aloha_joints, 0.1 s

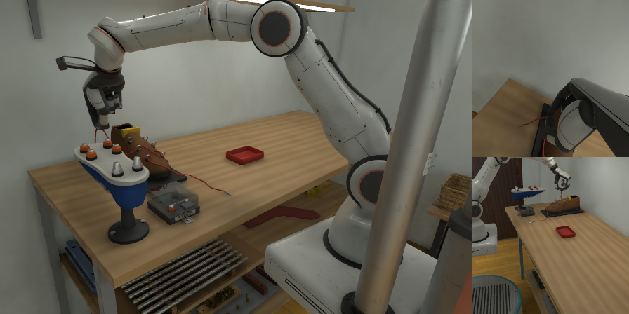R joints -35 34 67 -43 59 32, 721 386 147, 0 0 -100, 100 -1 0, 0, tips 25 56 155, 27 74 157, 9 63 92, -14 60 82, -31 58 74. Torso joints 390. Base. Camera -253 597 445, 75 -55 -37, -58 -82 4
[-0.605, 0.594, 1.173, -0.743, 1.032, 0.552, 0.00, 0.025, 0.056, 0.155, 0.027, 0.074, 0.157, 0.009, 0.063, 0.092, -0.014, 0.060, 0.082, -0.031, 0.058, 0.074, 0.390, 0.000, 0.000, 0.000]

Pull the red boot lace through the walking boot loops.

[-0.590, 0.574, 1.219, -0.716, 0.983, 0.533, 0.00, 0.025, 0.060, 0.152, 0.028, 0.068, 0.154, 0.009, 0.063, 0.092, -0.015, 0.060, 0.081, -0.030, 0.058, 0.075, 0.390, 0.000, 0.000, 0.000]
